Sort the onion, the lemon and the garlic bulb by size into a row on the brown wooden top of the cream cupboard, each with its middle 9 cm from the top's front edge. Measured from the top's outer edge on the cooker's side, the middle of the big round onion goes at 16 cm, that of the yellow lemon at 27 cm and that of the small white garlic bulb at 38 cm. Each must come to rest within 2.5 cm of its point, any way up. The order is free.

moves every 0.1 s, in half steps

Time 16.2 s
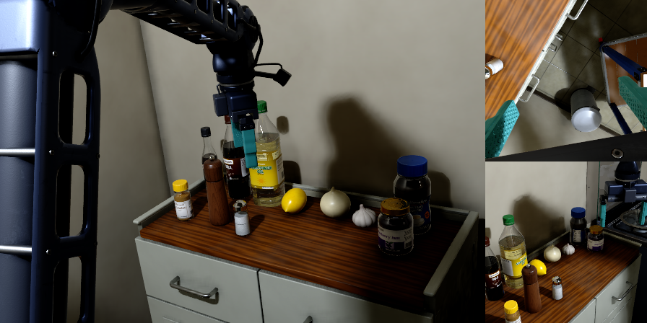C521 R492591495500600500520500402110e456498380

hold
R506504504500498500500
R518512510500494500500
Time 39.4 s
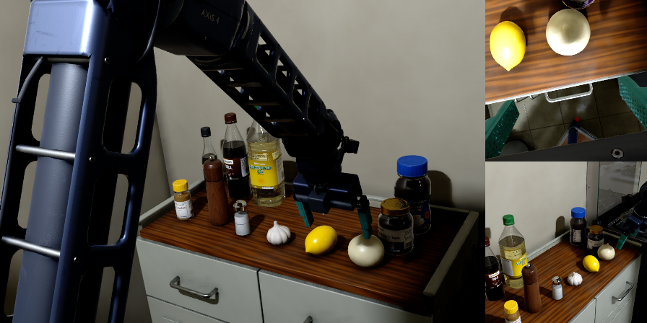C521 R532630485518594528584500445110e472501379

hold
hold
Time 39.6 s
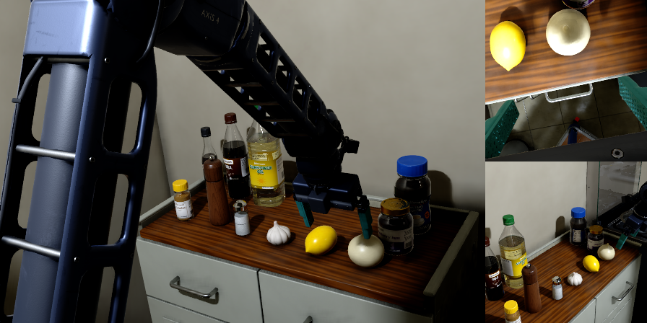C521 R532630485518594528584500445110e472501379

hold
hold
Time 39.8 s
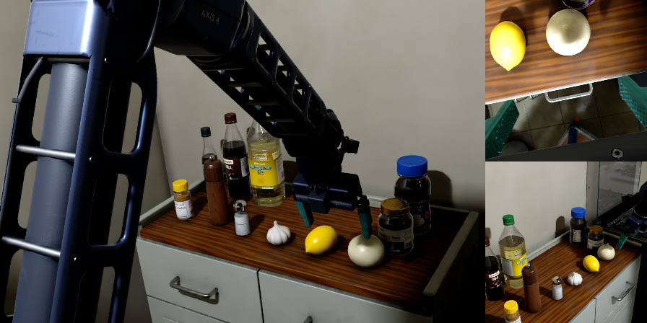C521 R532630485518594528584500445110e472501379

hold
hold
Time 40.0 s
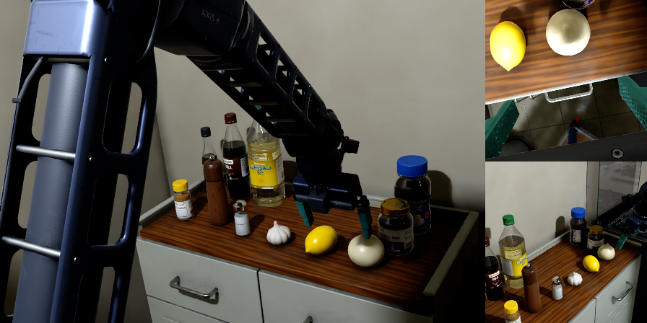C521 R532630485518594528584500445110e472501379

done
